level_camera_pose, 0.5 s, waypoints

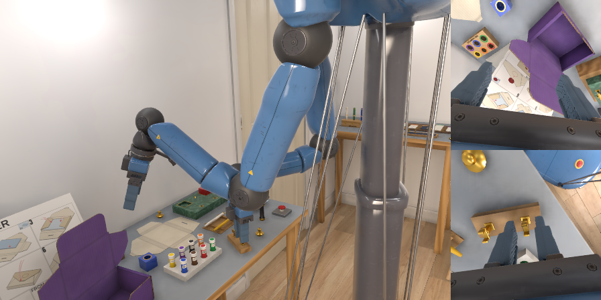R 12 646 1086, 0 100 0, 40 0 -92, 28. L -288 408 928, -34 94 -3, 9 0 -100, 94. Base. Camera 697, -2 30 95, 100 7 0
R503662521500600500540500408028 L428602482466594497509500400094 B500500500

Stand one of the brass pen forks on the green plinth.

R503664521500600500540500408000
